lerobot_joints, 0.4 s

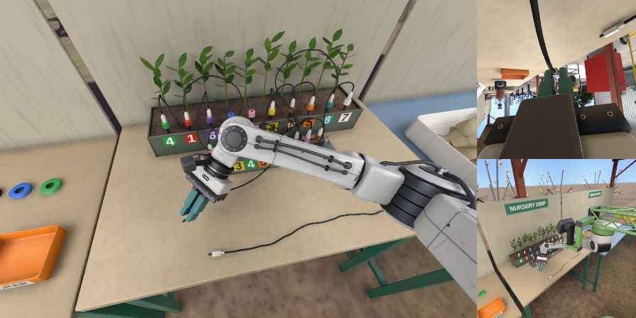R joints 35 60 -86 104 100 -74 115, 748 250 82, -38 62 -69, -81 -58 -8, 11. Torso joints 460. Base. Head -12 50. Camera 518 179 536, 63 -13 -77, -21 -98 0
{"j1.pos": 35.0, "j2.pos": 60.1, "j3.pos": -86.1, "j4.pos": 103.6, "j5.pos": 100.3, "j6.pos": -74.2, "j7.pos": 115.1, "grip.pos": 12, "t1.pos": 459.5, "forward.pos": 0.0, "left.pos": 0.0, "turn_left.pos": 0.0, "pan.pos": -11.9, "tilt.pos": 50.0}

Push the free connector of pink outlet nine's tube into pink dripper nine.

{"j1.pos": 34.7, "j2.pos": 72.0, "j3.pos": -82.9, "j4.pos": 109.2, "j5.pos": 98.7, "j6.pos": -80.4, "j7.pos": 113.5, "grip.pos": 0, "t1.pos": 459.6, "forward.pos": 0.1, "left.pos": 0.0, "turn_left.pos": 0.0, "pan.pos": -11.9, "tilt.pos": 50.0}
